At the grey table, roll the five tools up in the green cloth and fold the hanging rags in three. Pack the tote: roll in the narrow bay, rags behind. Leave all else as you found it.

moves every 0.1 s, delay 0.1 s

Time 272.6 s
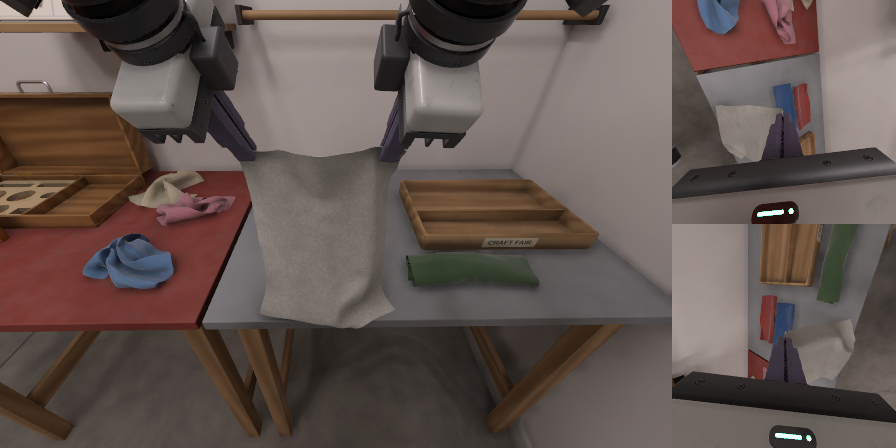C537 R515533340496577563498563422002e589482271 L467533342508578562503438578002e394508283

L500500500
R500501500 L500501501
R500505506 L500506505
R500510511499500500500 L500511510499499500500
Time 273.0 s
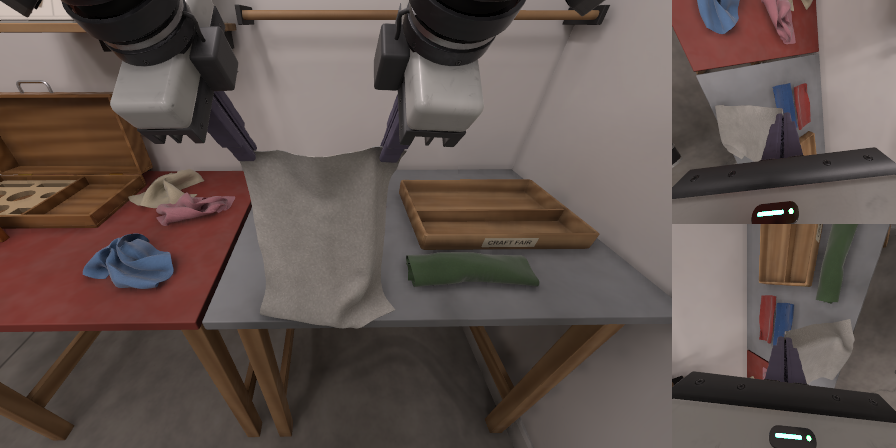C537 R515533340496578563498562422002e589482271 L467534342508578562503438578002e394508283

R500512514498499500500 L500513513498499500500
R500512514 L500512513
R500512514499499500500 L500512512499500499500
R500513513 L500512512499499499500e501503502
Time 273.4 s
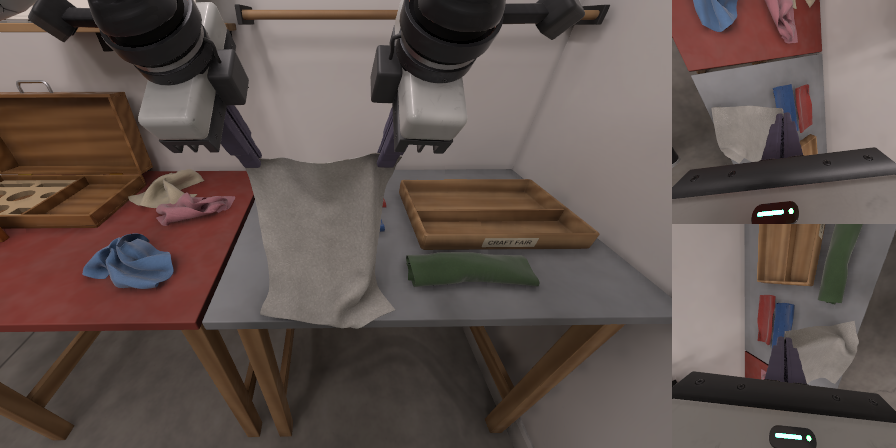C537 R515538345495579561498561421002e588485275 L467539347507579560502439579002e394511285

R500513513499500500500 L500513512498499500500
R500512513498500500500e495504506 L500512512
R500512513498499500500 L500513512499500500500
R500513513 L500512512499499500500
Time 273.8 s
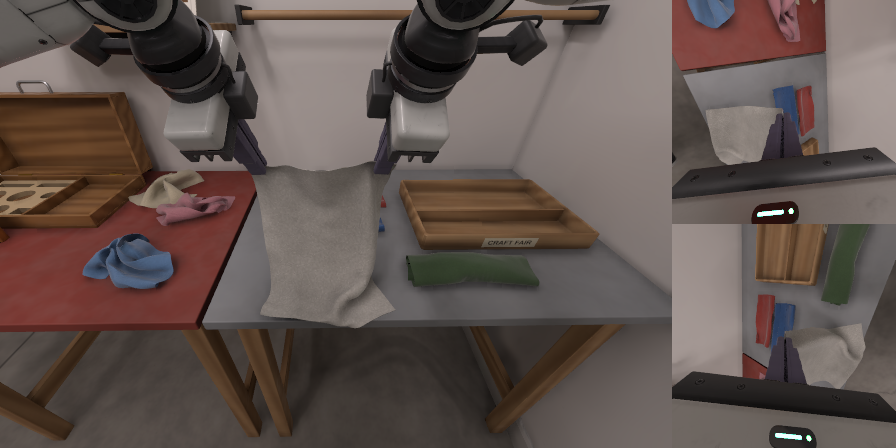C537 R515544352495581559499559419002e586488279 L466545353507581558501441581002e396514287

R500513513499499500500 L500513512498499500500
R500513513 L500513512
R500513513499500500500 L500513512499500500500
R500513513499500500500 L500513512
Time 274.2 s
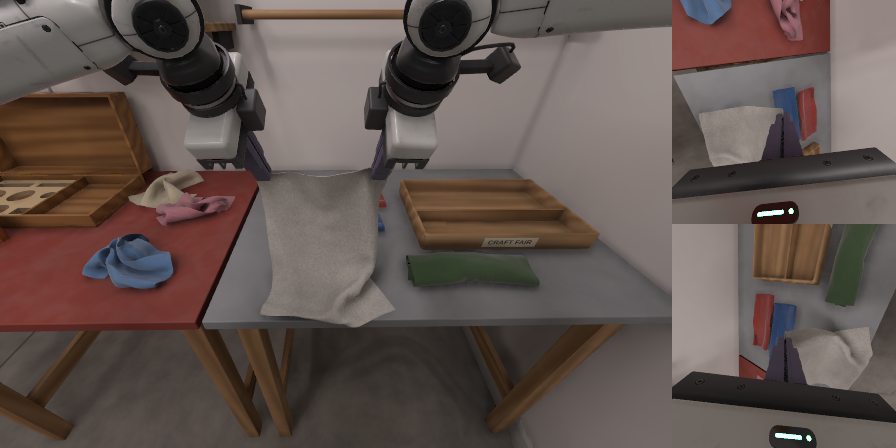C537 R515549357494582557500558418002e585491282 L467550358506582557500443582002e397516289

R500512513499500500500 L500513512499500500500
R500513513498500501500 L500512512499500500500
R500513513 L500512512499500500500
R500513513499500500500 L500512513499500500500
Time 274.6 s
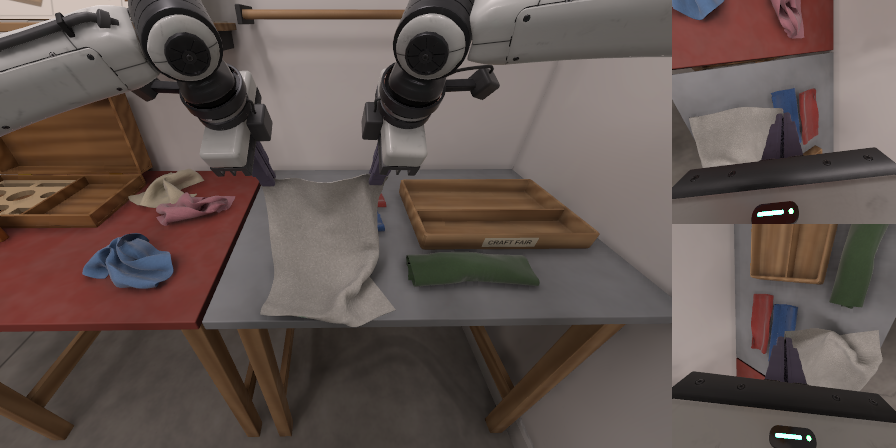C537 R515556364494583555500555417002e583496287 L467556364506583555500445583002e399519291

R500512513 L500512512499500500500
R500512513499500500500e494505506 L501513512499500500500
R500513512 L500512512499500500500
R500513512499500500500 L500512513
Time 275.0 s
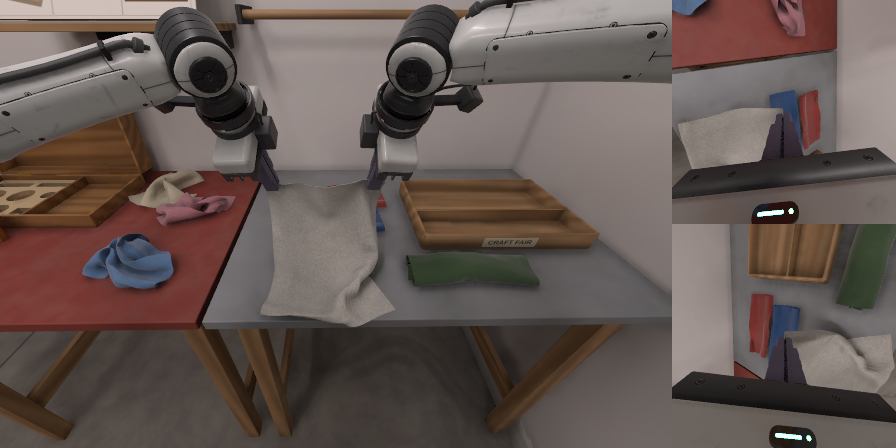C537 R515561369494584554500554416002e580498289 L467561369506584554500446584002e401521293

R500513513 L500513513499500500500
R500513513499500500500 L500513512
R500513513 L500512512
R500512513499500500500 L500512512499500500500
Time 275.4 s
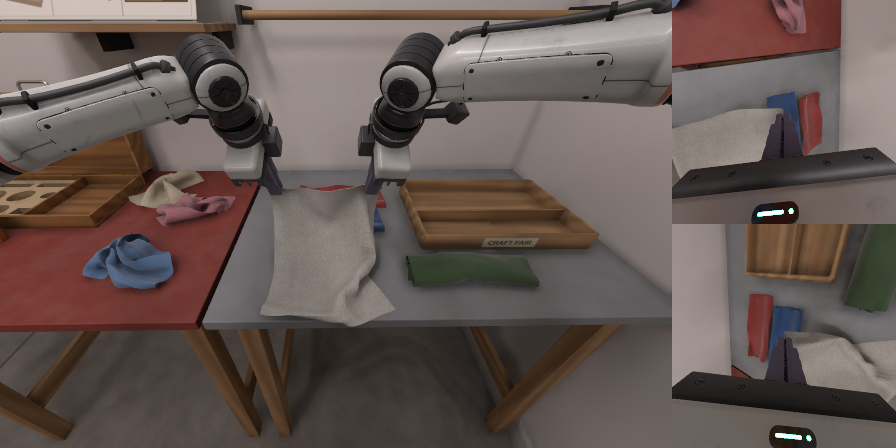C537 R515567374494585553500553415002e578502292 L467567374506585553500447585002e403524295

R500511511 L500511511
R500510510 L500510510
R500508508 L500507507
R500505506 L500505505500500500500
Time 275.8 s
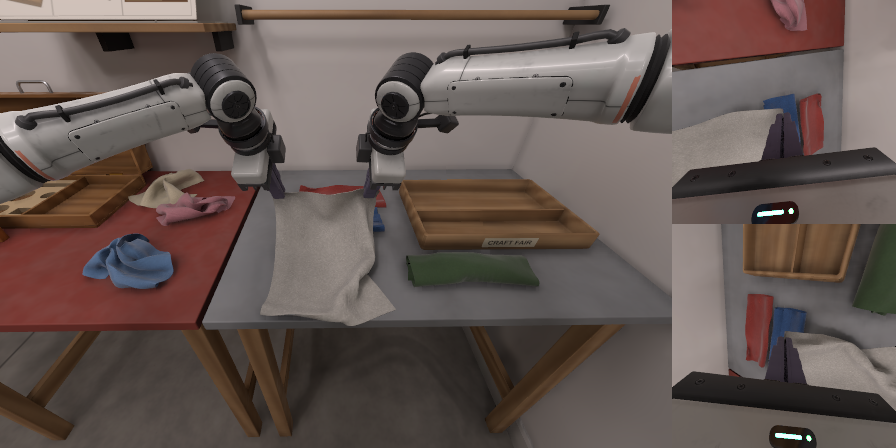C537 R515572379494585552500552415002e575506295 L467572379506585552500448586002e406527296

R500503503 L500502503
hold
R500500499499500500500 L500500500
hold
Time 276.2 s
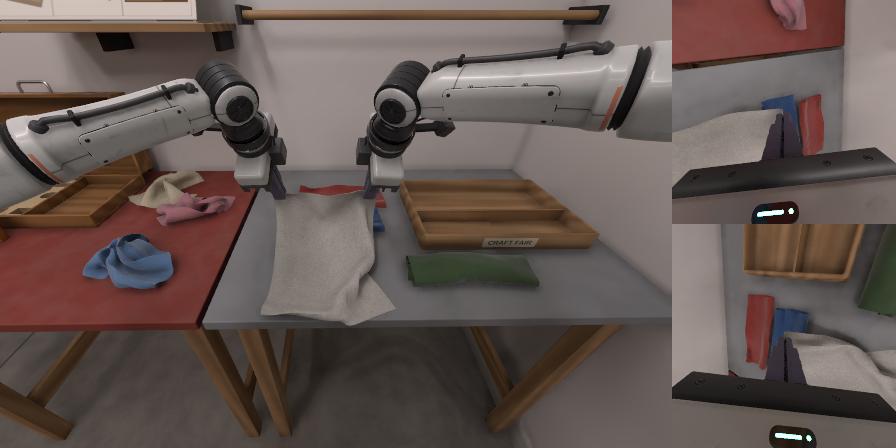C537 R515573381494585552500552415002e575508296 L467573381506585552500448586002e407527297

hold
hold
R500500502 L500500501499500500500
R500500504500499500500 L499501503499499500500
R499500507 L499501506
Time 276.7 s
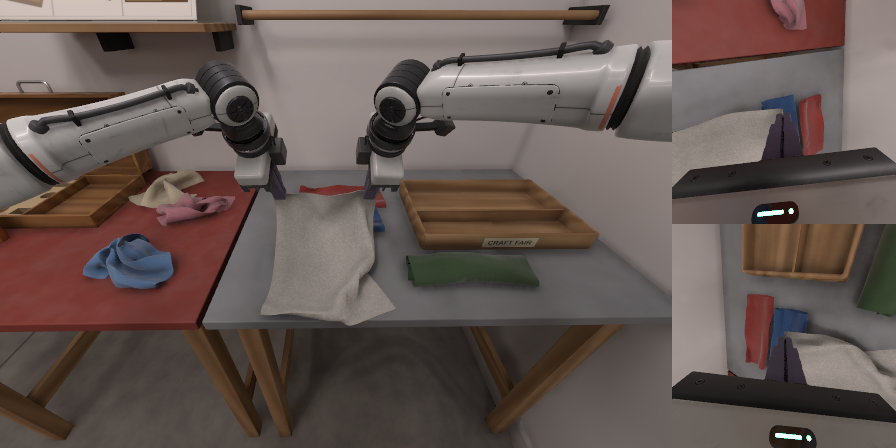C537 R515573381494586551500551414002e574508296 L467573381506586551500449586002e407527297

R499501508 L499501507500499500500
R500502508500499500500 L500501507e504498501
R500501508 L500502507e504497501
R500501508 L500501508500499500500
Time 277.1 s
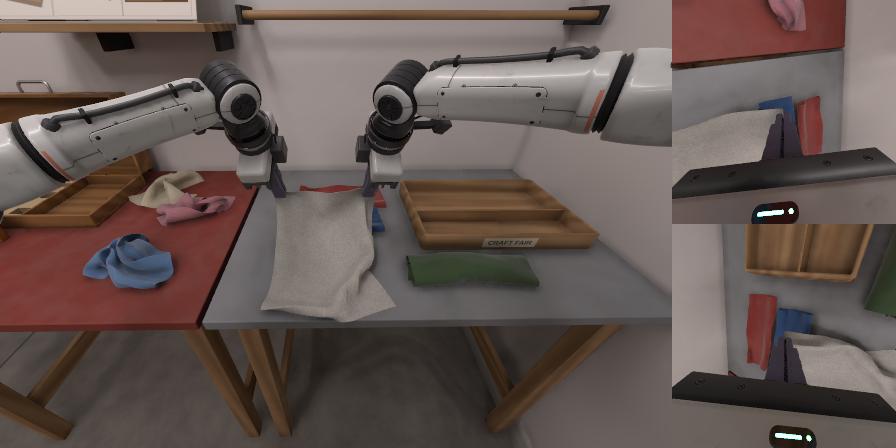C537 R515574384494586551501551414002e573510297 L466574384505586551499449586002e409527298

R500502508 L500501508
R500502507500499500500 L500502506
R500501506e495500501 L500502505
R500501505 L500501504
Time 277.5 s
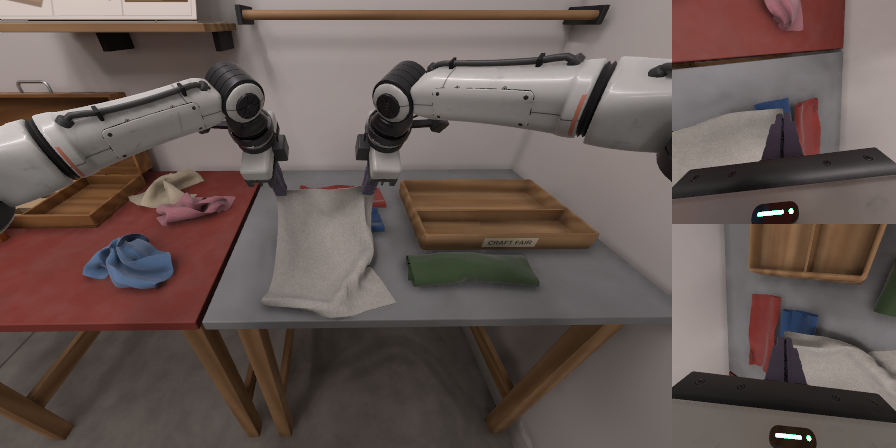C537 R515574388493586551502551414002e571512298 L466574387505586551498449586002e411527299

R500500504 L500501503
hold
hold
L500500500
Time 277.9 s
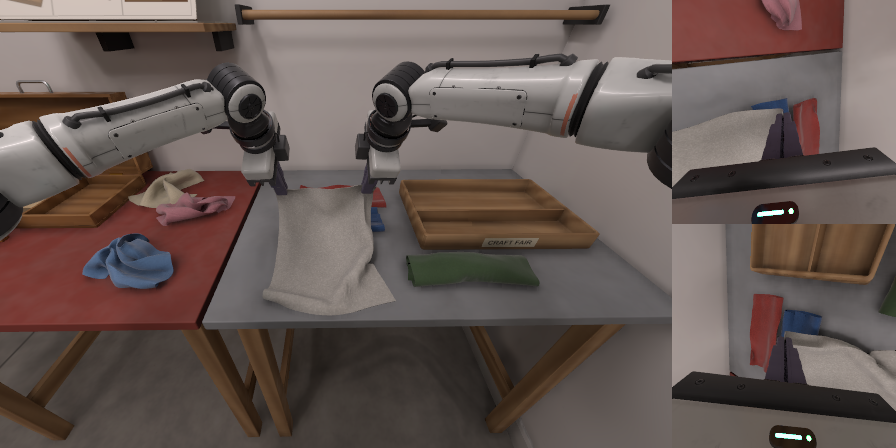C537 R515575389493586551502551414002e569512299 L466575388505586551498449586002e412527299

hold
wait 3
R500497497 L500497496
R501493492 L500493493
R501489488501501500500 L500488489
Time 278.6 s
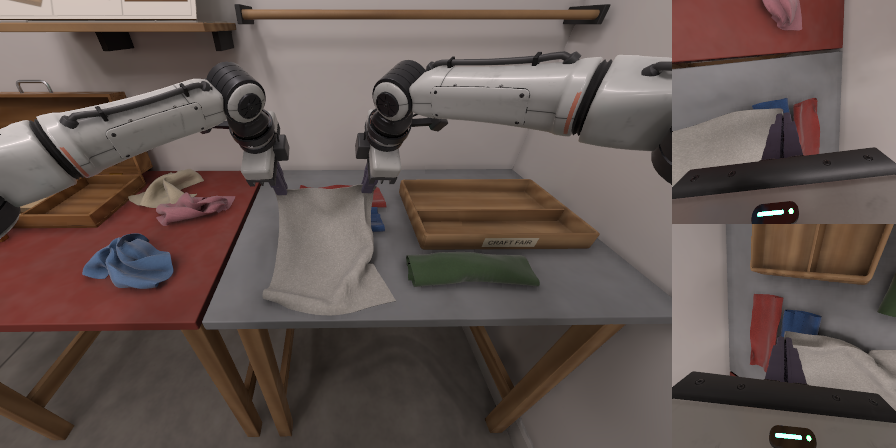C537 R515573388493585551502552414002e571510298 L466573387505586551498449586002e411527298

R500488485 L500486486501500500500
R501487485500501499500 L500485485501501500500
R501486485500501499500 L500486485
R500486485 L501486486500500499500
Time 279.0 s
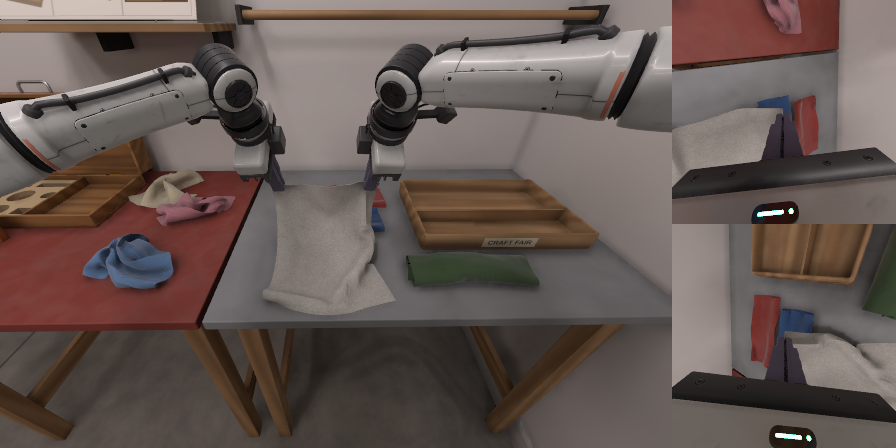C537 R515568382494585553501553415002e573506296 L466568381505585552499448585002e408525297

R501486484500501500500 L501486486501500499500
R500486484501501500500 L500486485
R501486485e505486491 L500486485500501500500
R501487485500500499500 L500485486
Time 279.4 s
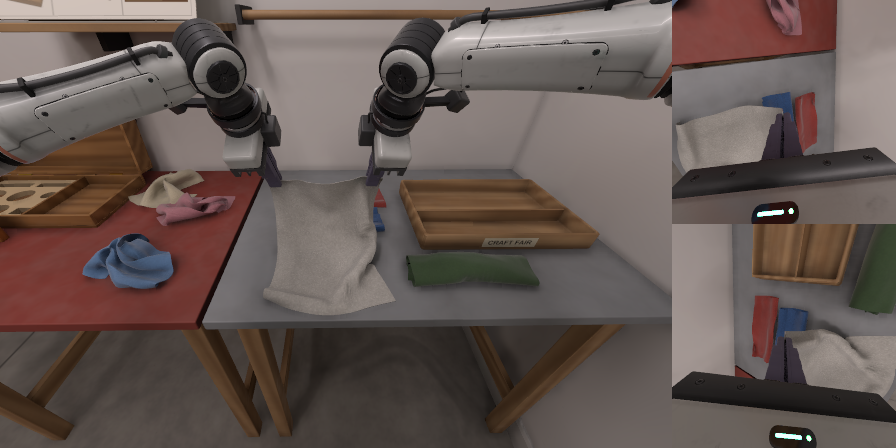C537 R516562375495584554500554416002e577502292 L466562375506584553499447585002e404522295

R501486485 L501485486500500500500
R500486485 L501486486501500500500
R500485486500501500500 L500486486
R500486486501501500500 L500486486e494491494
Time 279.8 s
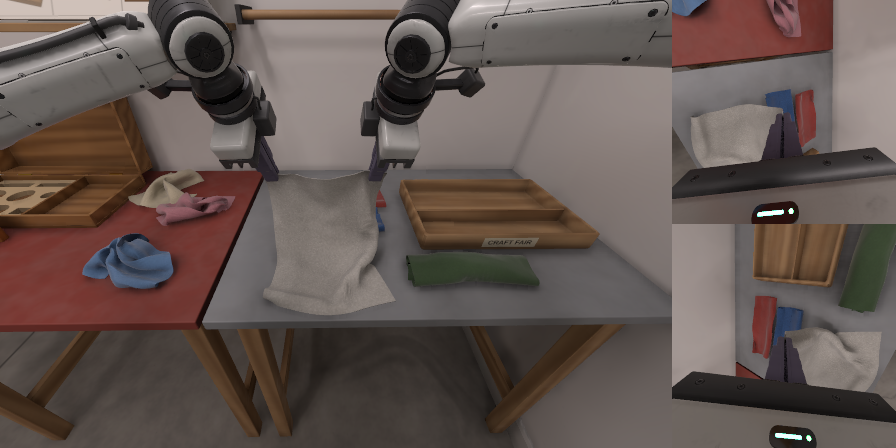C537 R516555368496584554500554416002e580495288 L467554368507584555499445584002e401519292

R501486485501500499500 L501485486500500500500e495490494
R501485485 L501485486501500500500e495491494
R500485486 L500485486
R501485486501501500500 L500485486500501499500
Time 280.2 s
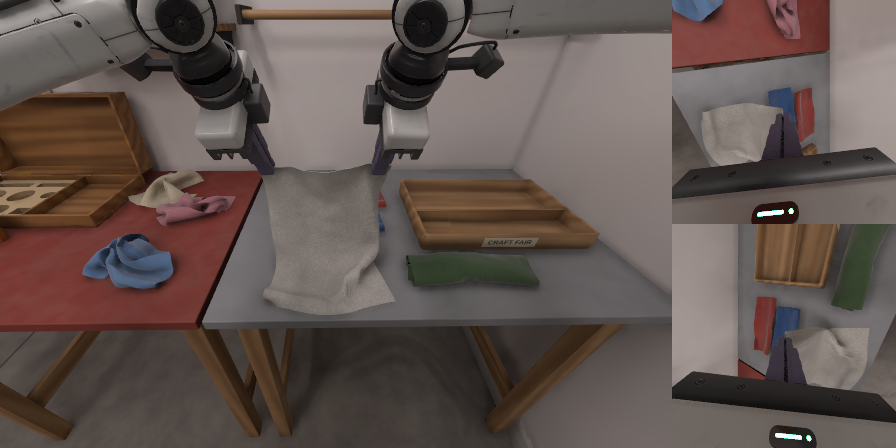C537 R516549362496583555501555417002e581492285 L467548362507583556499444583002e400515290

R501485486 L501485486
R500485486 L500485486501500500500
R501485486500500499500 L501486486
R501485486e502490490 L501485486
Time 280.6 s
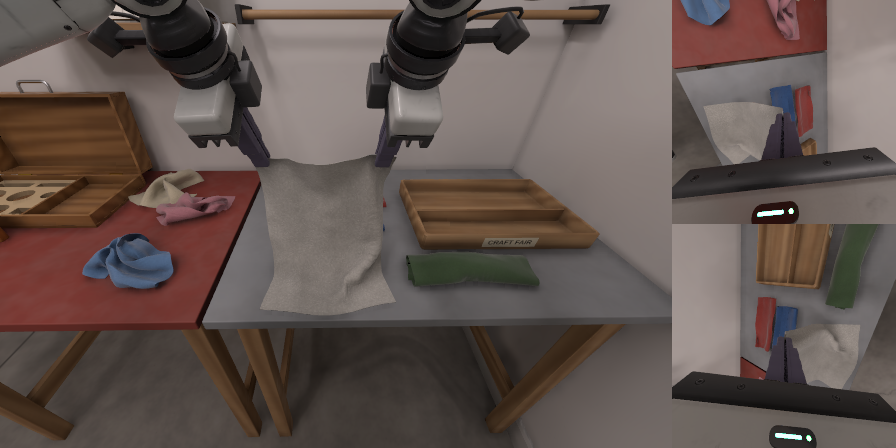C537 R516542356497583556500556417002e583489281 L467542356508582556499443582002e398512288

R501485486e502490489 L501485486
R500486486500500500500 L500486486500500499500
R500486486 L500486486
R501486485 L500486485500500500500
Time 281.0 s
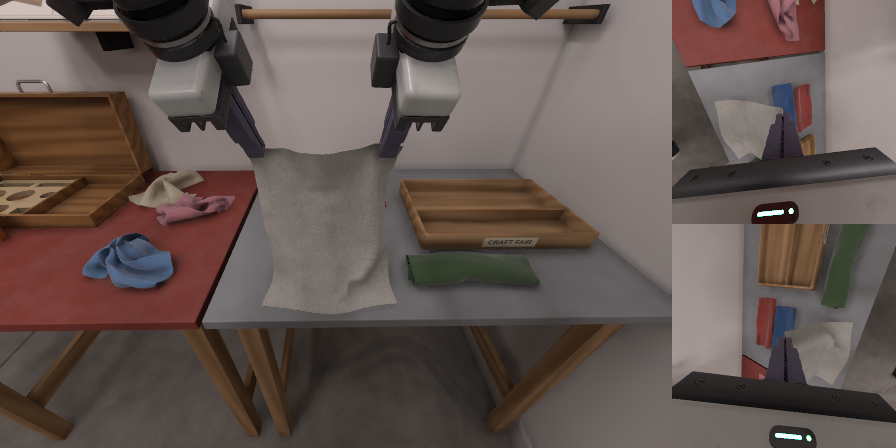C537 R517535350497582557500557418002e585485277 L467535350509582557499443582002e397509286

R501486485 L501486485
R501486485 L501485485
R500486485 L501486486
R501485485 L501486486
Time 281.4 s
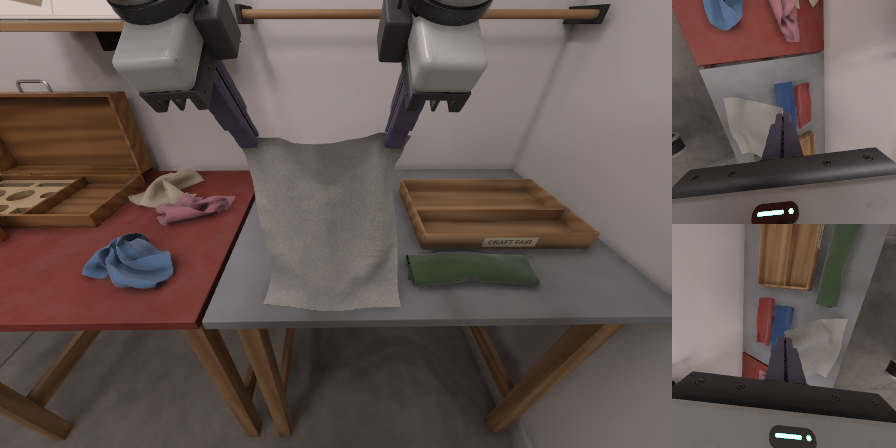C537 R517529343497582557500557418002e586483273 L468529343508582557499443582002e397506285

R501486486 L501486485
R501486485e501492489 L501485485
R501486485 L501486485
R501487484 L501487484
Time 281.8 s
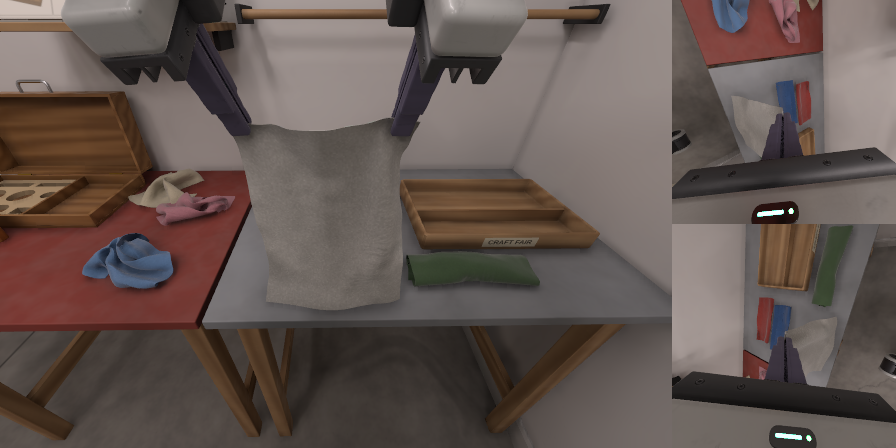C537 R517523337497582557500557418002e587480269 L468522336508582557499443582002e397502283

R501489483500500500500 L501489484e499490493
R501490482 L500491483e496487489
R500492481 L500492481e495486486
R500494481 L500494480e496489488
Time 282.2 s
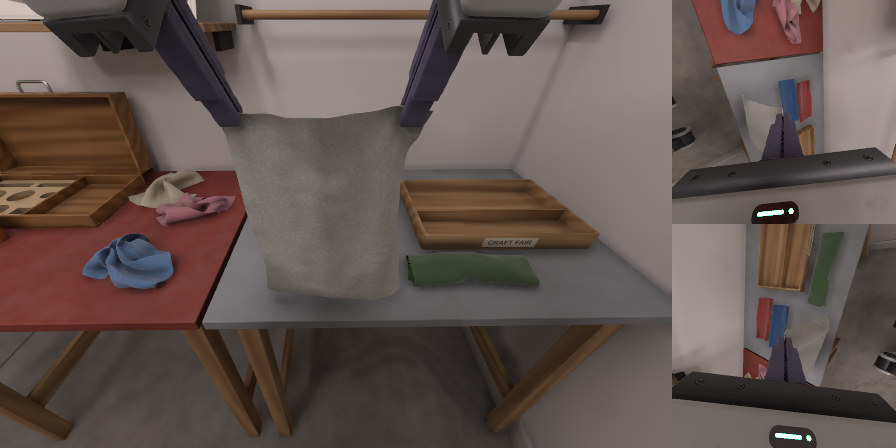C537 R518518329497582557500557418002e589478265 L468518329508582557499443582002e397498280

R500496480 L500496480
R500497479 L500497480
R500497480 L500497480e496492490
R500498482 L500498482e495489486
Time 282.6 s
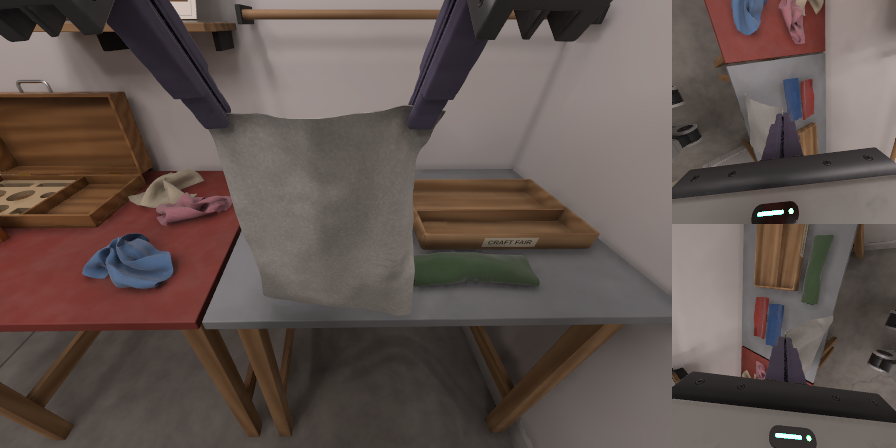C537 R518516320497582557500557418002e590476261 L468516320508582557499443582002e396494276

R500499484 L500498484e496492489
R500499488 L500499488e498496494
R500500491e501501500 L500500492
Re501502502 L500500495
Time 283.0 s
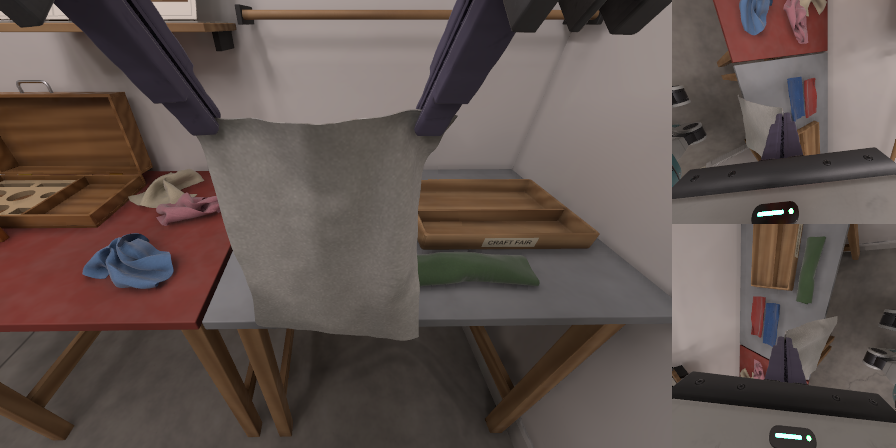C537 R518516314497582557500557418002e591475258 L468515314508582557499443582002e394491271

hold
hold
hold
hold
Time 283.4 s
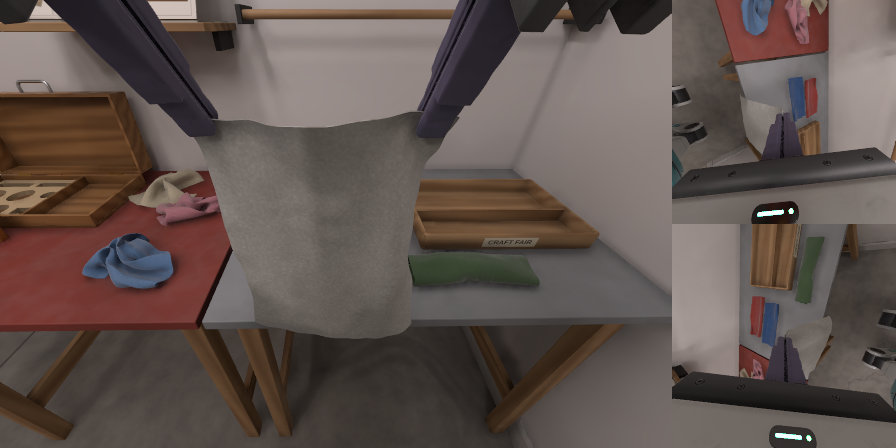C537 R518516313497582557500557418002e591475259 L468515313508582557499443582002e394490271

hold
hold
hold
hold
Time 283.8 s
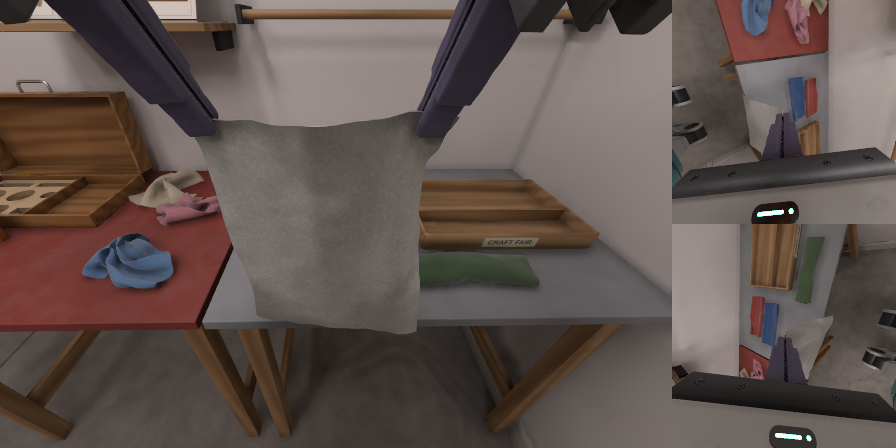C537 R518516313497582557500557418002e591475259 L468515313508582557499443582002e394490271

hold
hold
hold
hold
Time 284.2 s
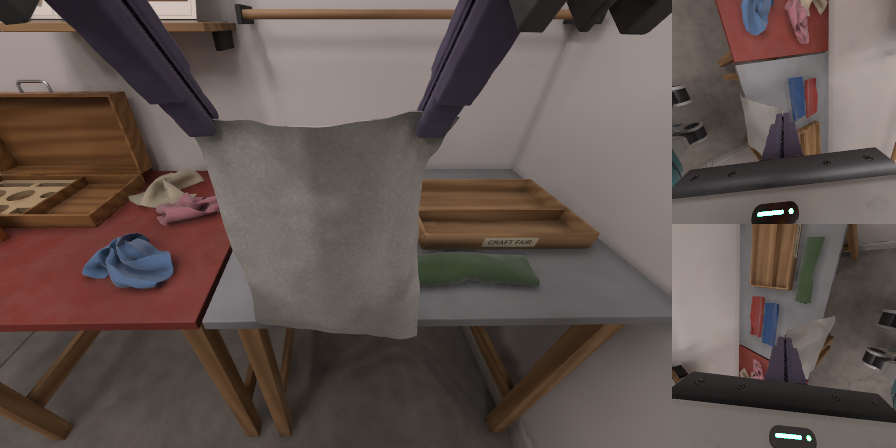C537 R518516313497582557500557418002e591475259 L468515313508582557499443582002e394490271

hold
hold
hold
hold
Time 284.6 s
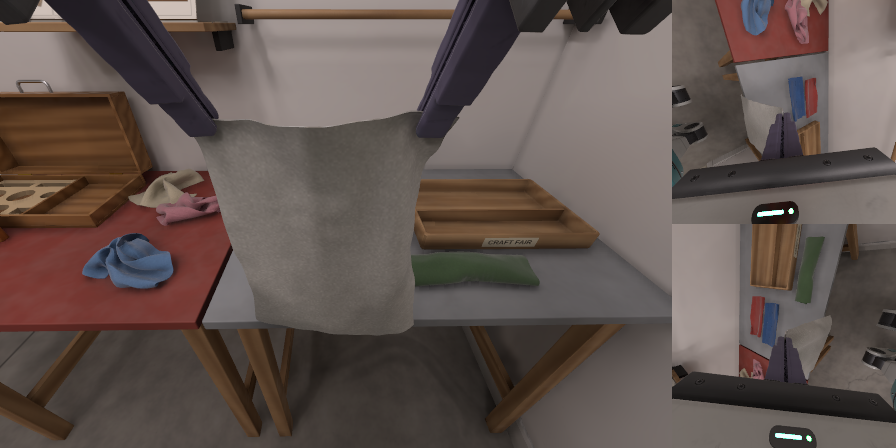C537 R518516313497582557500557418002e591475259 L468515313508582557499443582002e394490271

hold
hold
hold
hold
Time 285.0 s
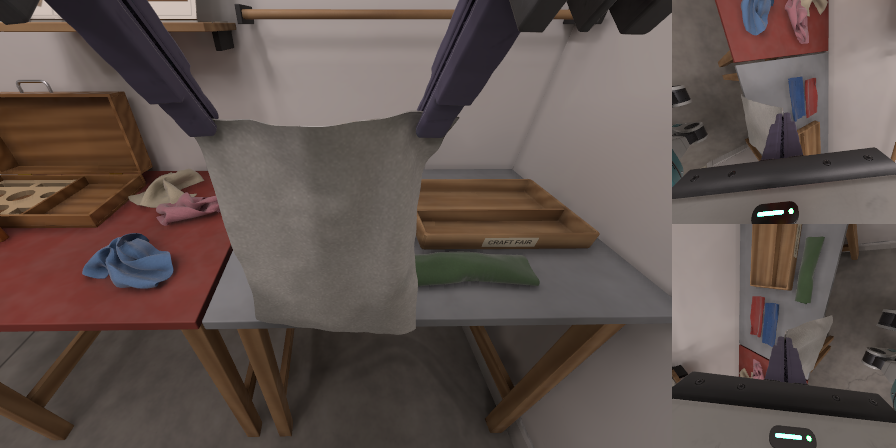C537 R518516313497582557500557418002e591475259 L468515313508582557499443582002e394490271

hold
hold
hold
hold
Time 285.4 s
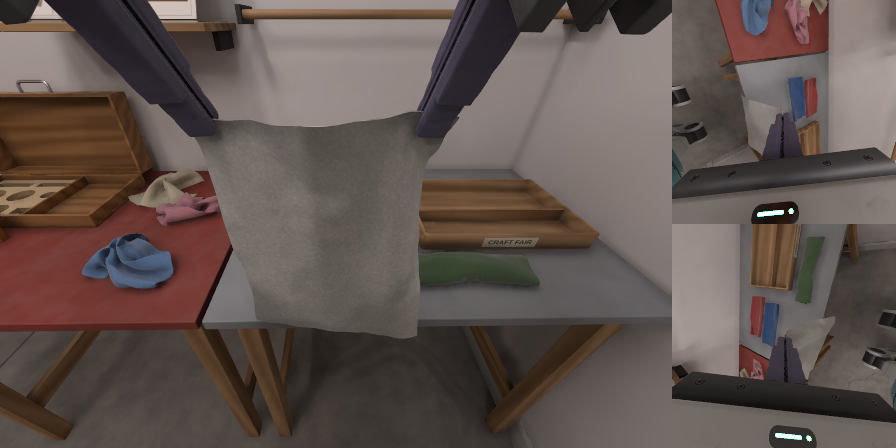C537 R518516313497582557500557418002e591475259 L468515313508582557499443582002e394490271

hold
hold
hold
hold
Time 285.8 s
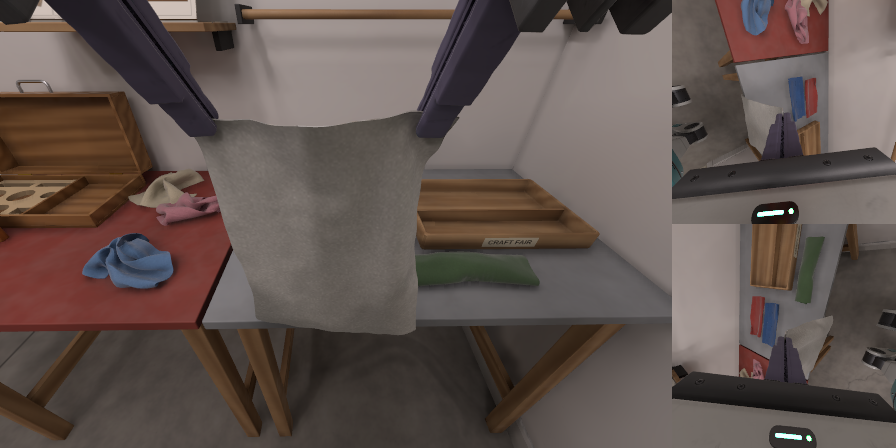C537 R518516313497582557500557418002e591475259 L468515313508582557499443582002e394490271

hold
hold
R500505500 L500506500
R499511499 L500512500501500500500
R499514500 L500514500
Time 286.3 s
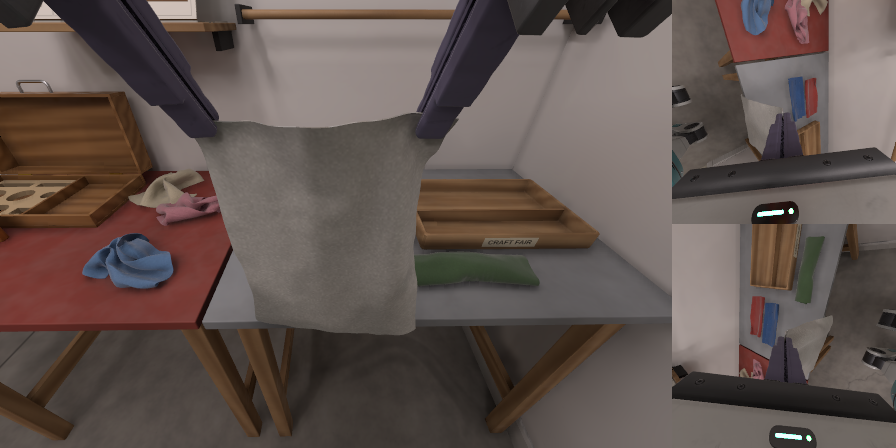C537 R518517313497582557500557418002e592476259 L468517313508582557499443582002e393492271

R499514500 L500514500
R499513500500500500500 L500514500
R499513500 L499514500
R499514500 L499514500500501500500
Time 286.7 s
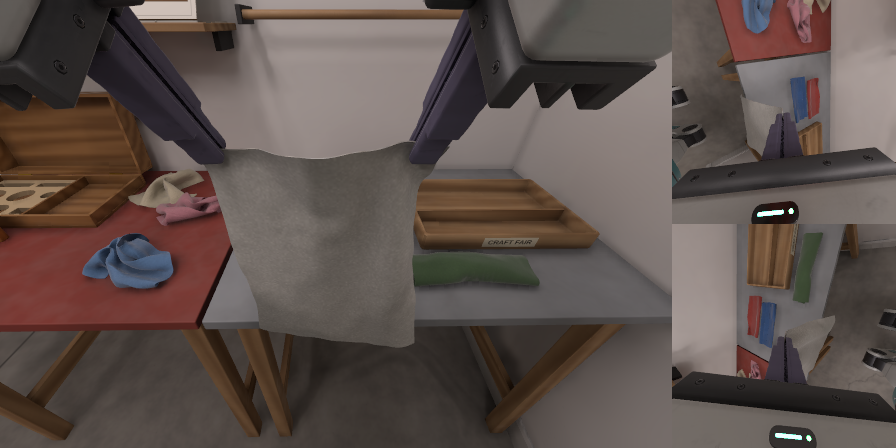C537 R517523313498582557500557418002e592477261 L468523313508581558499442582002e392494272

R499513501 L499513500
R499509504500500499500 L500510504
R499505508 L500506508
R499505512500500500500 L499505512
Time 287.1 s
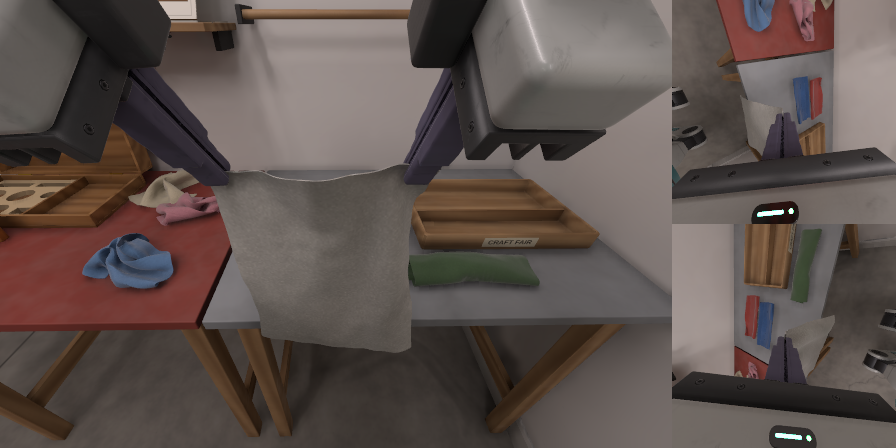C537 R517528314498582557501557418002e592478262 L468528314509581558500442582002e391496273

R499505515 L499505515
R499506517e497501505 L499505517
R499506516 L499506516
R499506516501500500500 L499507516
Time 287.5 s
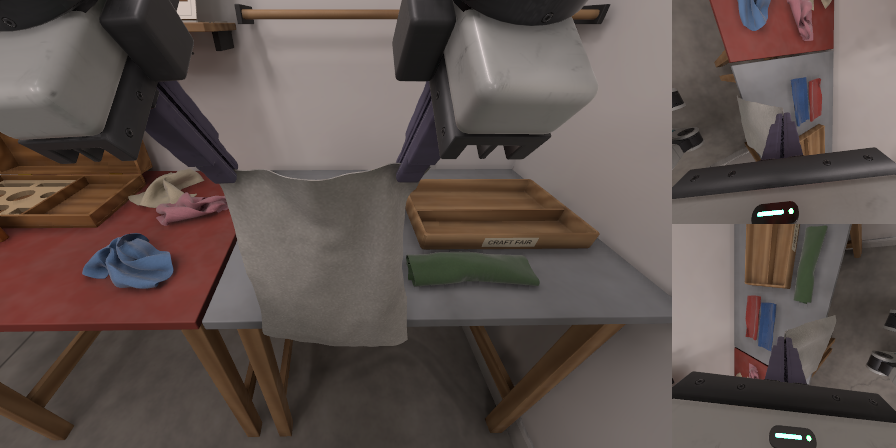C537 R517531321498582557500557418002e591479266 L468531321509582557500443582002e391499275

R499506516 L499506516e500503502
R500506516 L499506516
R500506516 L499506516
R499506517 L499507516
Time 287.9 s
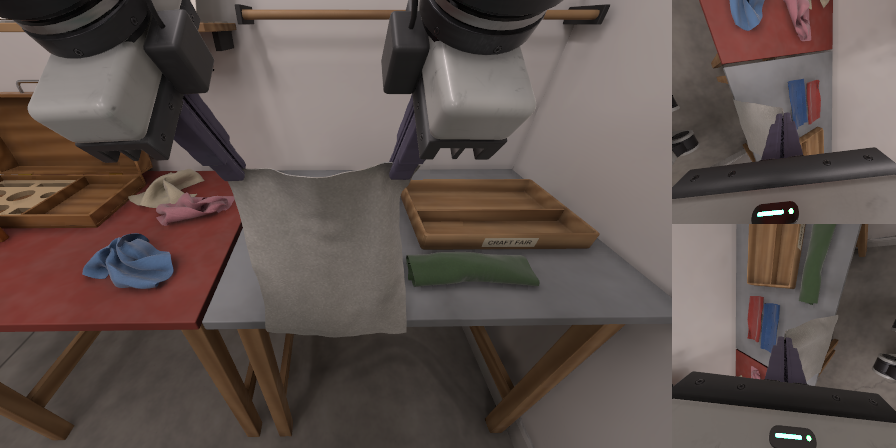C537 R516533327498582558500558418002e590480268 L467533327509581557500442582002e391500276

R499507516 L499506516
R499506516500500500500 L499506516
R499506516499500500500 L500506516500500500500
R499506516 L500507516499500500500
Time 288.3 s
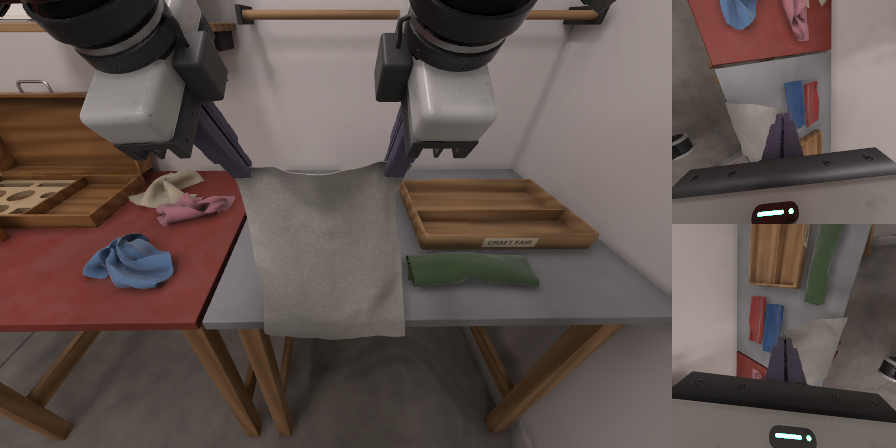C537 R516536334498582557500557418002e588483272 L467536334509581557500442582002e391503278

R499507516e496503506 L499507516
R500507515e496503505 L499507516
R500508515e496504507 L500507515500500500500
R500509515499500500500e496505508 L500508515
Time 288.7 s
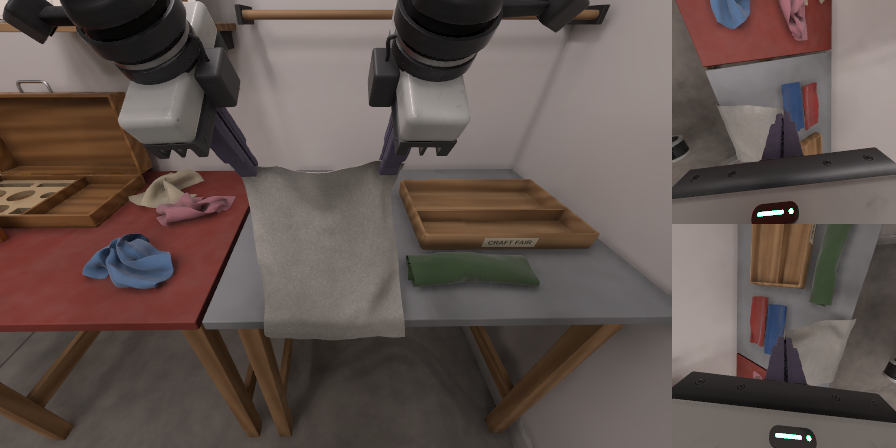C537 R516539342498582557500557418002e586485276 L467539342509582556500443582002e393506281

R500508514 L500509514
R500505508 L500505508
L500501502500500500500
R500500500
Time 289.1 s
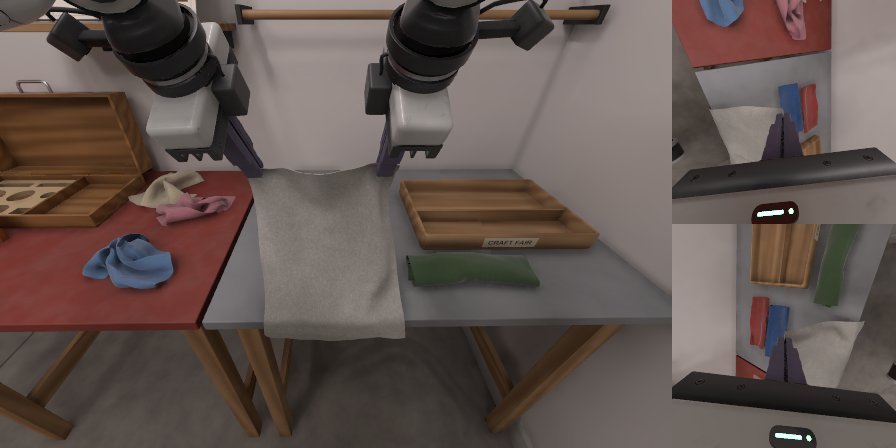C537 R516542347499583556501556417002e585486278 L467542347509582556500444583002e393507282

L500500500
R500500500
hold
hold
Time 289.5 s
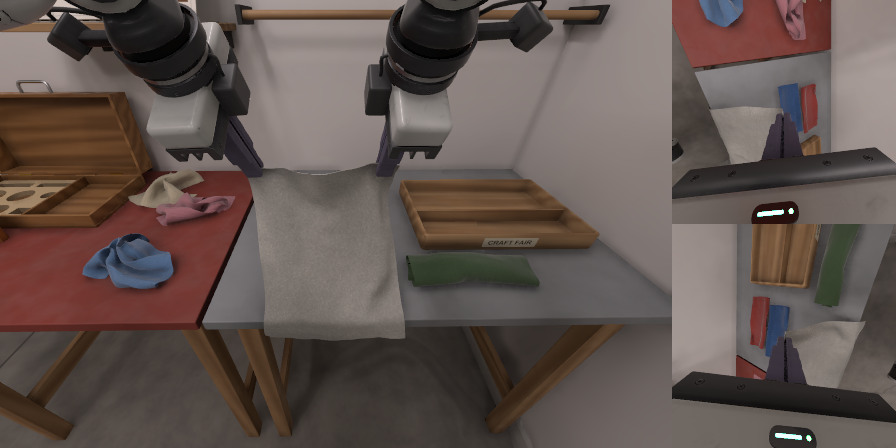C537 R516542347499583556500556417002e585486278 L466542347509582556500444583002e393507283

R500499499
hold
hold
hold
R500505506 L500504506499500500500
